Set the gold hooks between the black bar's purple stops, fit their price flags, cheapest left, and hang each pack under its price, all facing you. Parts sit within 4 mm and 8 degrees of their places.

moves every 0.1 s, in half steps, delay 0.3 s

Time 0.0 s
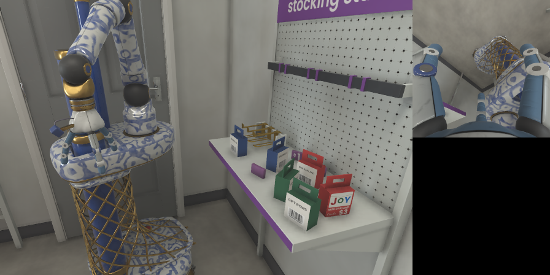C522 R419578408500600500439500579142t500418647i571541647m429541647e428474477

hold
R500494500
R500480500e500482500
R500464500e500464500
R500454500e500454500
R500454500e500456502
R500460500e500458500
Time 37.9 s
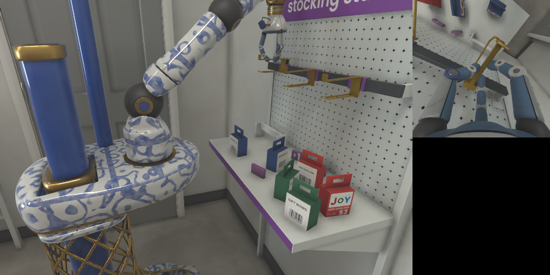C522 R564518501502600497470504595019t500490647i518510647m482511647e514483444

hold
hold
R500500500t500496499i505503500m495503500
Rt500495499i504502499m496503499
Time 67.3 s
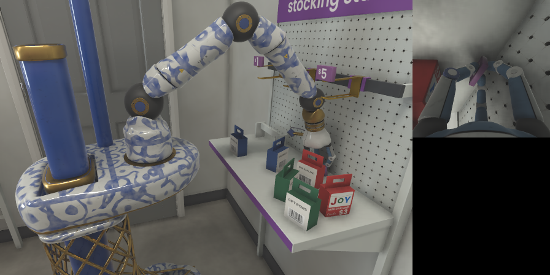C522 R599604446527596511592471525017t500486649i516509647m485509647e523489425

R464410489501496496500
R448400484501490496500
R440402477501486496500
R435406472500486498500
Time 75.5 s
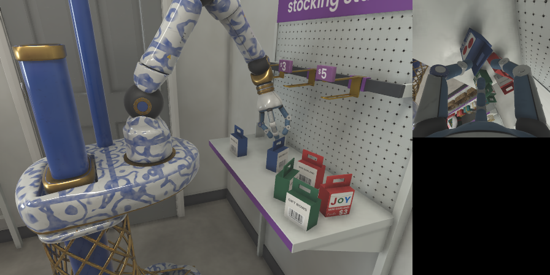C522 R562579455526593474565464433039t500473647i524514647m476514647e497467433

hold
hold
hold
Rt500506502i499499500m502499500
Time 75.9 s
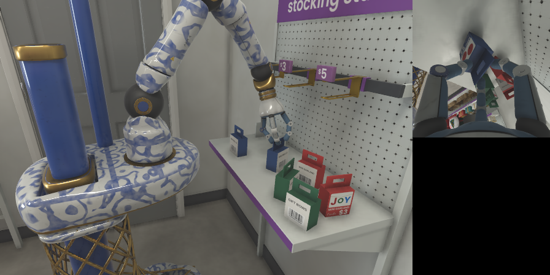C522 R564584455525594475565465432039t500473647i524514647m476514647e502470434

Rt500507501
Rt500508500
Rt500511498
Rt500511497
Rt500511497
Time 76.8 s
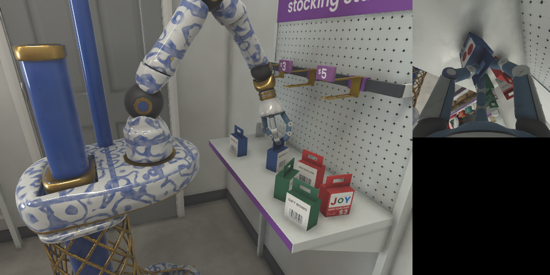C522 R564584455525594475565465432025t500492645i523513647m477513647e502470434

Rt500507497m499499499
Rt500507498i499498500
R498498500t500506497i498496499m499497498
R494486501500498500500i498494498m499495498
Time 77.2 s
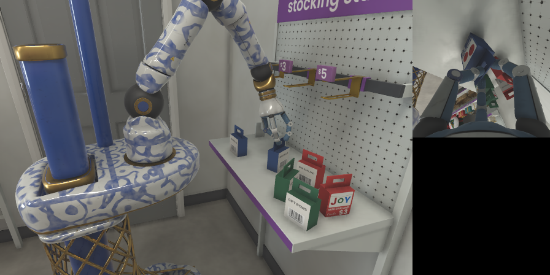C522 R564584455525594475565465432021t500499643i523515647m477514647e502470434

R487476501500492500500t500503497i498492498m500493499
R467472492504476501500
R445476483508458502500
R432482475505444503500
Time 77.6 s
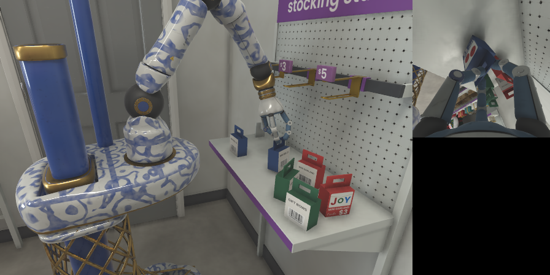C522 R563583455525594475566465433021t500500643i523515647m477515646e501469434

R430490473497436503500
R444500476495444503500
R459508482497460503500
R478508491500478502500
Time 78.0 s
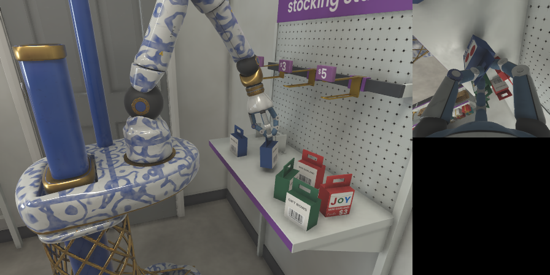C522 R551578452530594487584467457020t500498643i523513646m477513646e487462428

hold
hold
R500500500
R500502500501502502500
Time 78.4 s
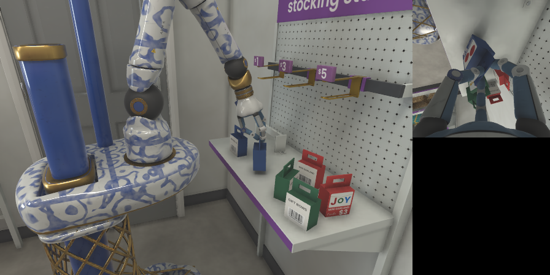C522 R544579449532594494592467480020t500498643i523513646m477513646e478458426

R500508502502502507500
R501516502505502512500
R501522502504500511500
R500520502
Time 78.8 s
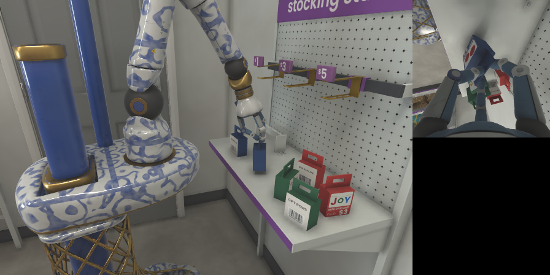C522 R544579449531595494593468480020t500498643i523513646m477513646e478458425

R500512502
hold
hold
Rt500490503i506503500m494503500
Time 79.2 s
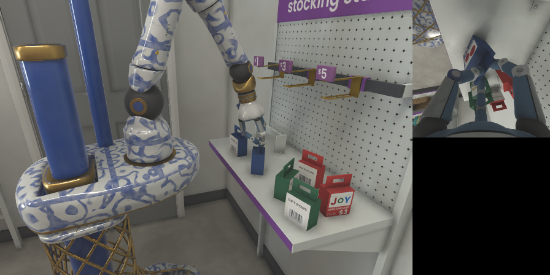C522 R544584450525597496594474479020t500498643i523513646m477513646e484460425

Rt500494499i505503499m495503499
Rt500494499
Rt500494499i505504500m495503500
Rt500490502i503502501m498502501
Rt500489503m499501501
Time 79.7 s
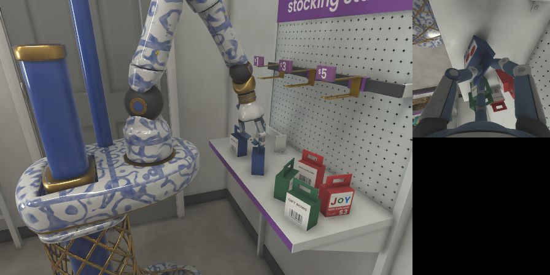C522 R544584450526597496594474479029t500493644i526514646m473514646e484460425

Rt500488503
Ri499500500
hold
hold
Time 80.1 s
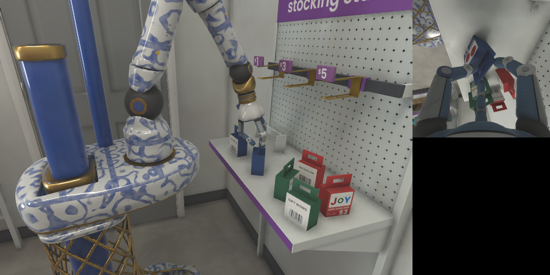C522 R544584450526597496594474479041t500483645i530517646m470517646e484460425

hold
R499482498
R500462492502504500500
R504450468500512500500
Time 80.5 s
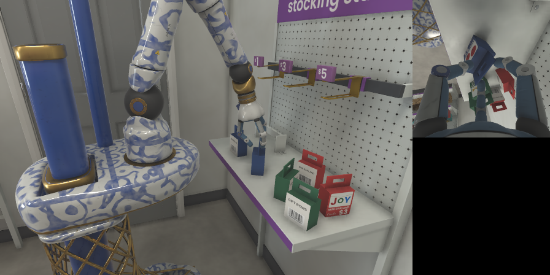C522 R544584450526597496594474479046t500475646i529517647m470517646e484460425

R510452441500520502500
R526470416500528502500
R541490399498536500500e514502475
R552508393497538497500
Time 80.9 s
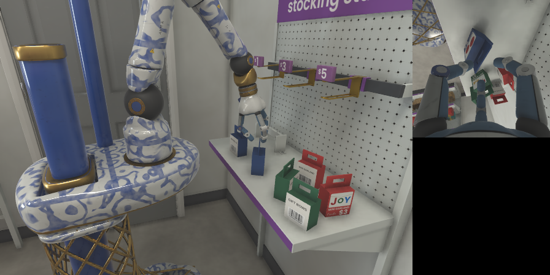C522 R545576445525597494593474474046t500475646i529517647m470517646e478458424

R553518400495536495500
R542520420495530495500
R530516443497522495500
R515510471
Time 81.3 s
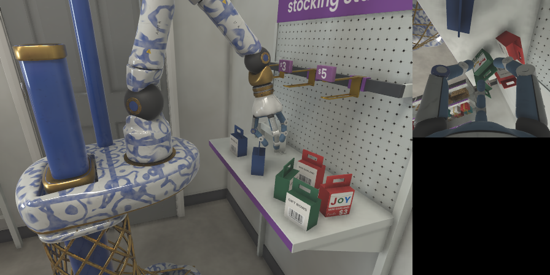C522 R554575424523596488583474452046t500475646i529517647m470517646e479459419

hold
R500500500498500500500
hold
R502502499t500495500i498498500m502499500
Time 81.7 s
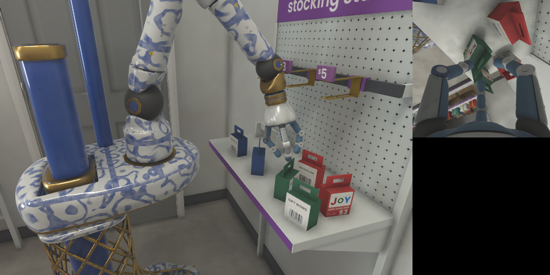C522 R559578414523596483576471442046t500475646i529517647m470517646e486461416

R507510489499504498500i496497500m504498500
R511520480499508498500
R506528485t500499500
R499530498
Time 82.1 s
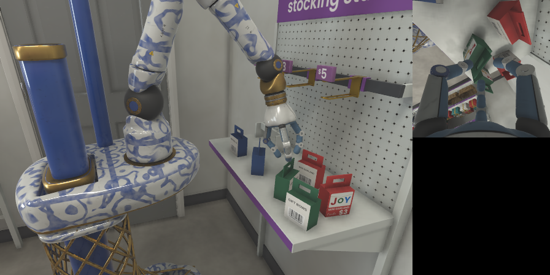C522 R559578414524596483576471442046t500473646i528516647m471516646e486461416

R497520503
hold
hold
hold
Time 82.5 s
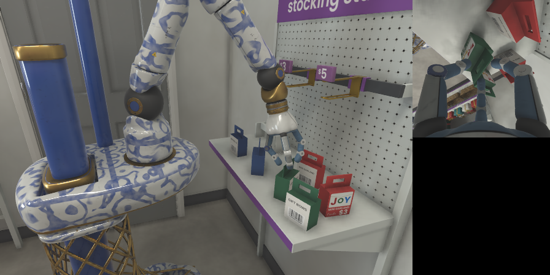C522 R560584412524595481573470439043t500470646i525514647m474515646e491463415

Rt500507501i498499500m503498500
hold
Rt500507501i498499500
Rt500509499
Rt500510498
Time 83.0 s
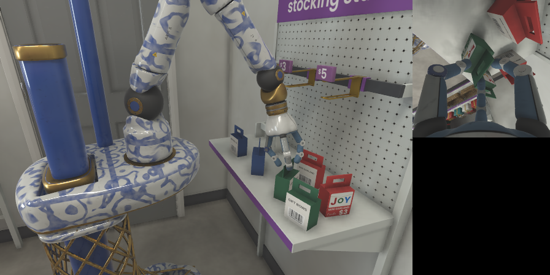C522 R560584412524595481573470439041t500472647i525514647m475515646e491463416

Rt500510498
Rt500510497
Rt500510497
Rt500510496
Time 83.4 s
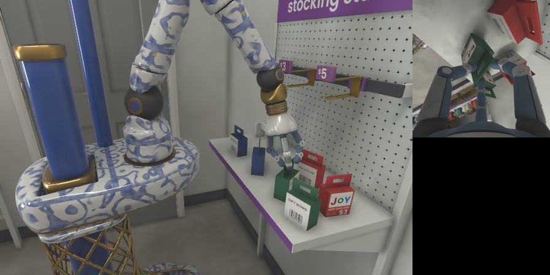C522 R560584412524595481573470439031t500483647i523513646m477513646e491463416

Rt500508497
Rt500507498
Rt500508498
R498496500i499498500m500499501
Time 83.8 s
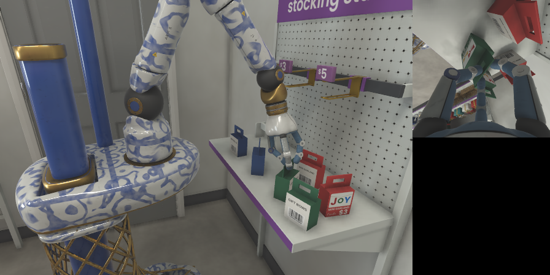C522 R560584412524595481573470439022t500495643i523513646m477513646e491463416

R495476505498498501500t500507498i499497500m500498501
R490452514495494505500i499494499m500496500
R483428537487484513500t500504497i499493499m501493499
R473414559476470523500i498491498m501491498
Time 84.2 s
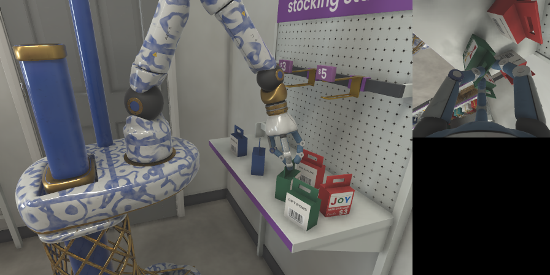C522 R560584412524595481573470439021t500500643i523515647m477515647e491463416

R469408577472462530500
R465408584471458534500
R463412586476458531500
R462418590483460527500
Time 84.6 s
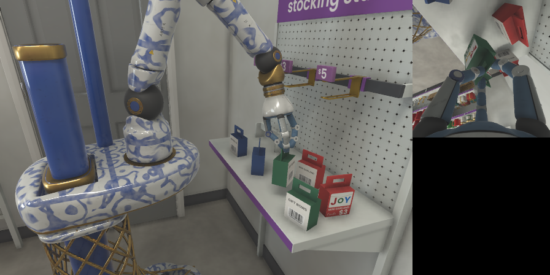C522 R556570418518595474583471452020t500499644i523513647m477514647e483460419

R466434599495462519500
R473450611507466512500
R480460619518468502500
R481464621523466497500
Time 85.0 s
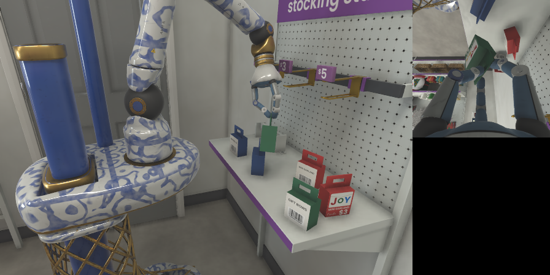C522 R548552436509592462597484484020t500498644i523512647m477512647e478458425

R481466621526464494500
R482466619529466491500
R482464617532466485500
R485464614533468483500
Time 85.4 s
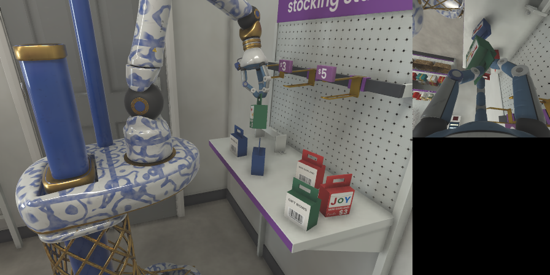C522 R543543460514596474599488507020t500498644i523512647m477512647e474457428

R496470592528478484500
R507478565521488489500
R509488533514496493500
R504496511507498498500
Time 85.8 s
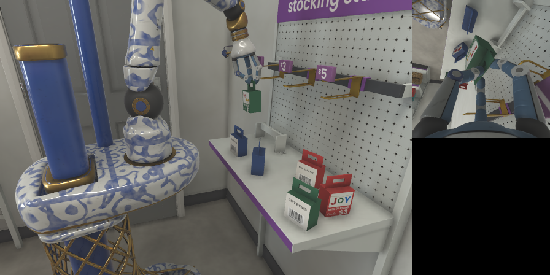C522 R539535485526597499593475527020t500498644i523512647m477512647e467456429

hold
hold
R507498504499500506500
R517498508497500512500e552508498
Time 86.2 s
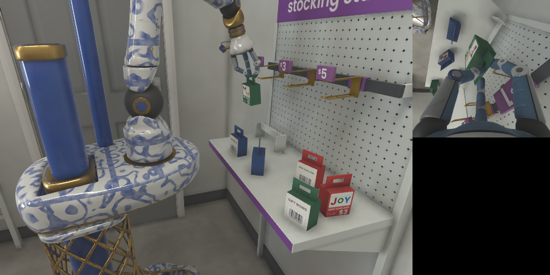C522 R540532494531595510590467529020t500498644i523512647m477512647e466456429

R528498511
R535498510
R534498512
R536500513
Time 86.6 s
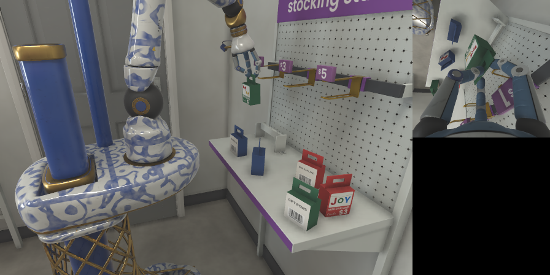C522 R541532495527596509591471529020t500498644i523512647m477512647e471457429

R536502511
R533504510
R527506508
R523506508
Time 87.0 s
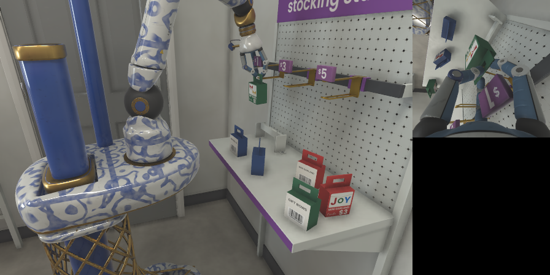C522 R549532497526596509592473529020t500498644i523512647m477512647e481459430

R519502507
R517500508
hold
R503502503
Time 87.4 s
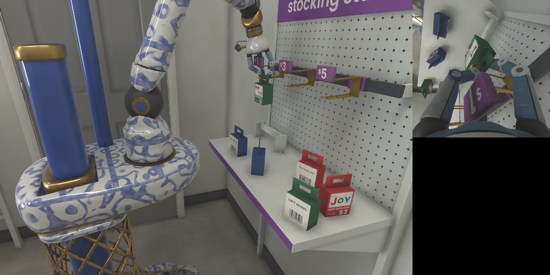C522 R555533499526596509592473529020t500498644i523512647m477512647e487462431

Ri500502500m501501499
Ri500503499m501502498
Rt500496501i505504499m495504499
Rt500491503i511503502m489504502
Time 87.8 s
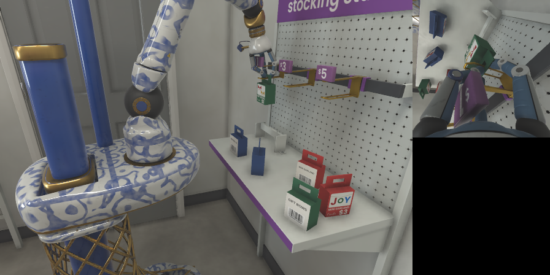C522 R557533500526596509592472529020t500498644i523512647m477512647e489463432

Rt500489504i513501502m487501502
Rt500487506i512503502m488503502
Ri509505500m490505501
Rt500491504i507506499m492506500
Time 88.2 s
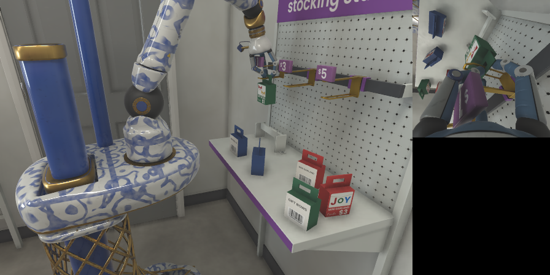C522 R557533501526596509592472529028t500498643i527517647m473517647e489463432

Rt500493504i507505499m493506499
Rt500496503i507505499m493505499
Rt500498502i507504499
Rt500500502
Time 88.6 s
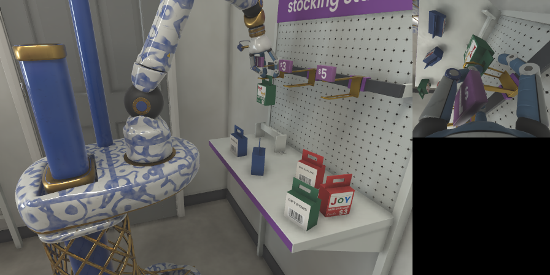C522 R557533501526596510592472529049t500494645i540521648m460521649e489463432

hold
hold
Rt500497501
Rt500495501
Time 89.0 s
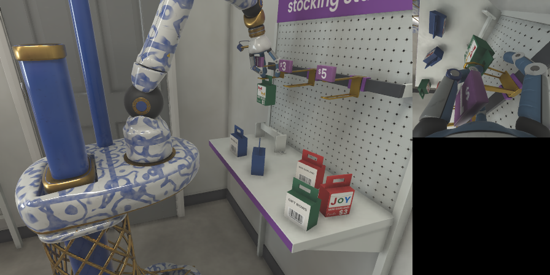C522 R557533501526596510592472529059t500496645i547526647m453526648e489463432

R502504499t500493501
R495498495t500492502
R485494492t500491503
R476492490t500494503
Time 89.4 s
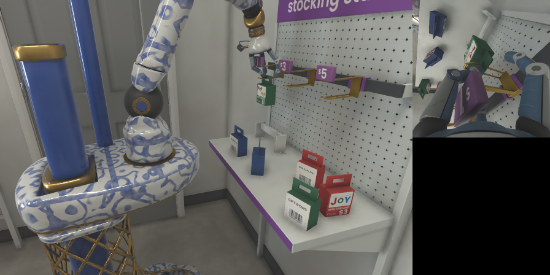C522 R557533501526596510592472529059t500496644i548527647m453526648e489463432

R468492488t500501501
R456494487t500503501
R446496485
R443500482
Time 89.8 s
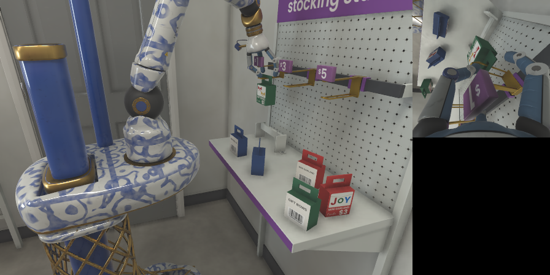C522 R554532499526596510591472529064t500490646i548527647m453526648e486461431

R445502483i500501500m499501499
R466500488
Rm499502499
hold
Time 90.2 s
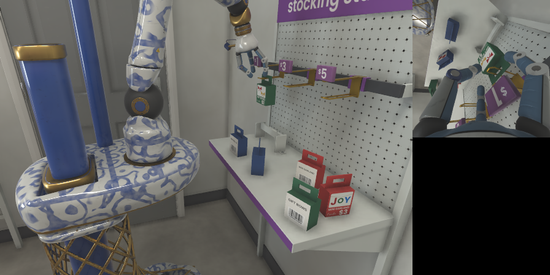C522 R542532495527596510591472529062t500492647i548527647m453526648e474458429

hold
R490510483502510500500t500488500i498499500m502499500
R483522461508524500500t500478500i493496500m507496500
R487534435516544502500i490494500m510494500
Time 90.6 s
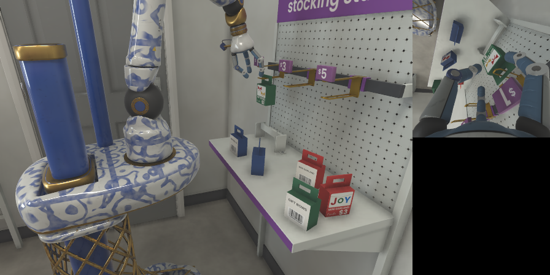C522 R540531494526596509592472529063t500492647i548528647m452528647e469457429

R497542419521562505500t500489499i490494500m510494500
R506548413522572509500i490494500m510494500
R513550413524574510500i489494500m510494500
R515548413524576510500i489494500m510494500
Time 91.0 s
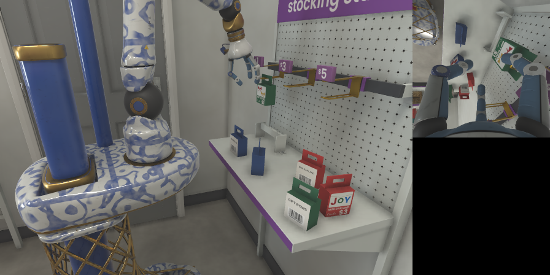C522 R537537485528596511596472505065t500472647i541523647m459524647e461456428

R514548415524576510500t500502499i498499499m502499499
R516548417524574512500t500507498i493496497m507496497
R518548416522574511500t500499500i497498500m504498500
R518546416522574511500t500502500i494497499m505497499
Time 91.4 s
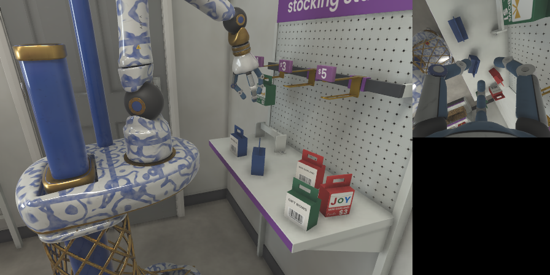C522 R540547466527595513585483449048t500471646i529517647m470517647e455455428

R520546418522576511500t500507498i488493497m511493497
R525544422521576515500t500498501i500500501m500500501
R533540430517574516500m498501502
R554536447510574519500t500493502
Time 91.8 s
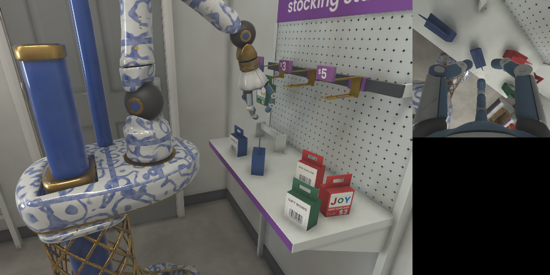C522 R544558449526595515546502411039t500474646i524514646m475515645e459455426

R572532464503572523500
R590530476498572526500e620536473
R597530482492574525500e624548489
R598532486485574521500
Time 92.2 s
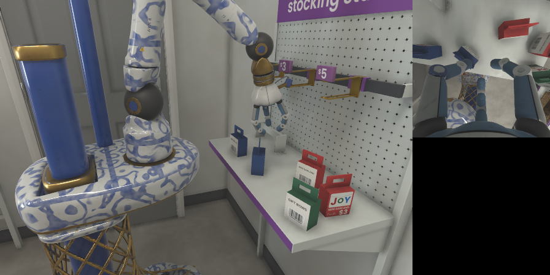C522 R553566436520597513492515401041t500471647i525514647m475514647e472457421

R593534491482570516500
R575534489483556510500
R551530484486540505500
R526518488492522500500
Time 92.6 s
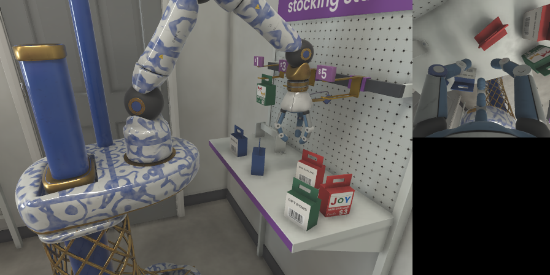C522 R573573432505600499441503420042t500471647i525514647m475514647e498466418

hold
hold
hold
hold
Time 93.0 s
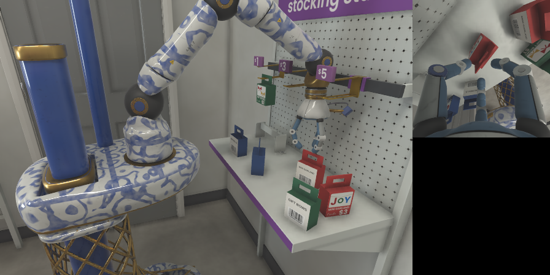C522 R582579429500600491422494438042t500471647i525514647m475514647e511476423

hold
R509506488498508500500
R518516478497514497500
R516526485499512498500
R509528498
